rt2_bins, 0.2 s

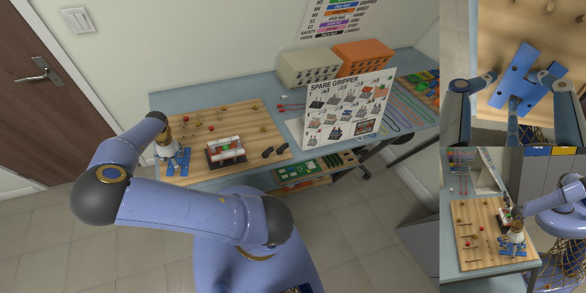R 429 226 30, 0 0 -100, -30 -96 0, 60, tips 0 -38 147, 33 19 147, -33 19 146. Base. Head -15 57. Camera 7 132 729, 52 -14 -84, -27 -96 0

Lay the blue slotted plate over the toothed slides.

0 128 128 129 128 128 128 180 128 130 128 127 127 128 129 127 128 128 128 128 128 128
